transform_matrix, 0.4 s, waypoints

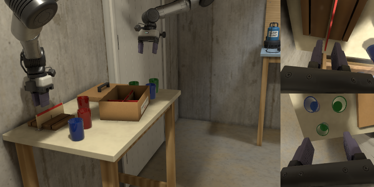R 270 -274 214, 0 31 -95, 100 2 0, 65. L 473 271 100, 0 0 -100, -100 -3 0, 22. Base. Camera -323 1009 426, 43 -85 -29, -90 -44 -5
right matrix: -0.023 1.000 -0.004 0.270 0.950 0.023 0.312 -0.274 0.312 0.003 -0.950 0.214; gripper: 0.065
left matrix: 0.025 -1.000 0.003 0.473 -1.000 -0.025 0.004 0.271 -0.004 -0.003 -1.000 0.100; gripper: 0.022
base: 0.000 0.000 0.000

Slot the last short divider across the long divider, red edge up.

right matrix: -0.023 1.000 -0.004 0.270 0.950 0.023 0.312 -0.274 0.313 0.003 -0.950 0.214
left matrix: 0.026 -1.000 -0.003 0.472 -1.000 -0.026 -0.001 0.271 0.001 0.003 -1.000 0.061
